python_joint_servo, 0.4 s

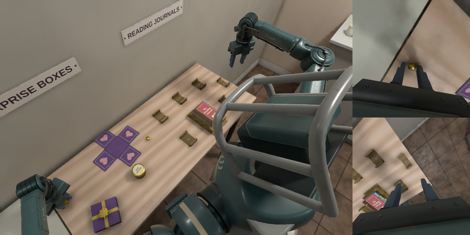R joints 116 64 -107 82 -80 99 -149, 478 -430 178, 0 -2 -100, -24 -97 2, 51. L joints 108 77 -121 82 -84 77 -146, 430 532 18, 1 0 -100, 50 -86 0, 30. Torso joints 299. Base. Camera 33 274 822, 46 -34 -82, -60 -80 -1
right.servo_j([2.033, 1.113, -1.863, 1.440, -1.403, 1.730, -2.594])
right.gripper.move(0.051)
left.servo_j([1.880, 1.349, -2.106, 1.434, -1.473, 1.338, -2.556])
left.gripper.move(0.030)
torso.move(0.299)
base.move(0.000, 0.000, 0.000)

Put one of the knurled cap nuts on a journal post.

right.servo_j([2.032, 1.112, -1.863, 1.439, -1.403, 1.730, -2.594])
left.servo_j([1.861, 1.344, -2.110, 1.429, -1.471, 1.315, -2.556])
